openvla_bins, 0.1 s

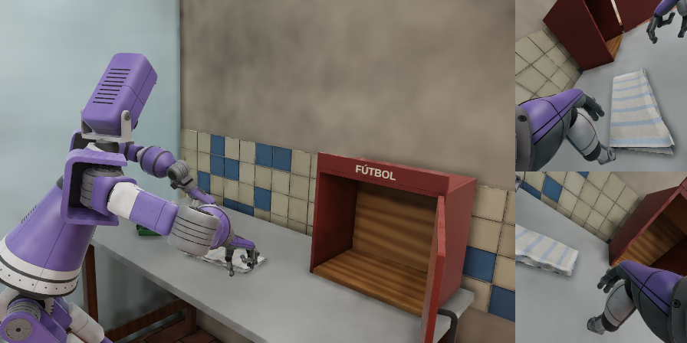R -51 305 1368, 6 95 31, 80 -23 56, 57, tips 15 11 125, 24 82 126, 6 82 125, -10 40 66. L -208 197 1686, -4 98 22, -100 -5 5, 61, tips 15 -8 125, 24 -85 125, 6 -85 126, -10 -40 66. Base. Camera 695, 3 -97 -23

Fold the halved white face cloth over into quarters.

121 125 143 127 131 129 151 128 128 128 128 128 128 128 128 128 128 128 128 128 128 129 128 146 133 162 128 128 128 128 128 128 128 128 128 128 128 128 128 128 128
